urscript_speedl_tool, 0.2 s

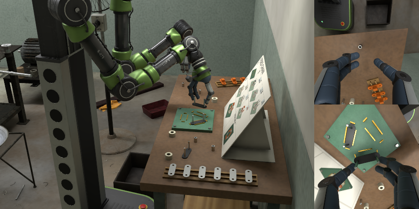R 172 730 1534, 0 100 0, -68 0 73, 46, tips 0 -32 145, 12 35 147, -12 27 146. L 136 724 1893, 0 100 0, 35 0 94, 33, tips 0 26 145, 12 -25 147, -12 -25 147. Base. Camera 820, -1 44 90, 100 3 0

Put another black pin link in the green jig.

speedl(in_tool([0.001, 0.001, 0.094, 0.01, 0.02, 0.12]), a=5) # right
rq_move(191) # right
set_thumb([0.000, 0.000, 0.000]) # right
set_index([0.000, 0.000, 0.000]) # right
set_middle([0.000, 0.000, 0.000]) # right
speedl(in_tool([0.000, 0.000, 0.000, 0.00, 0.00, 0.00]), a=5) # left
rq_move(188) # left
set_thumb([0.000, 0.000, 0.000]) # left
set_index([0.000, 0.000, 0.000]) # left
set_middle([0.000, 0.000, 0.000]) # left
set_base([0.000, 0.000, 0.00])
